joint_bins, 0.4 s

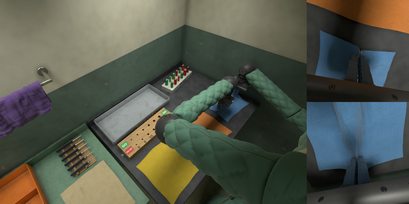R joints -10 19 21 111 22 -106 78, 494 -551 36, 0 0 -100, 100 -1 0, 3. L joints 54 -7 -98 82 54 -83 3, 506 -355 37, 0 0 -100, 100 0 0, 4. Torso joints 898. Base. Camera 291 411 854, 51 -45 -73, -70 -71 -4

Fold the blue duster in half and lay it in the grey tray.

130 128 133 142 133 120 130 13 137 130 129 143 128 119 138 12 129 128 128 128
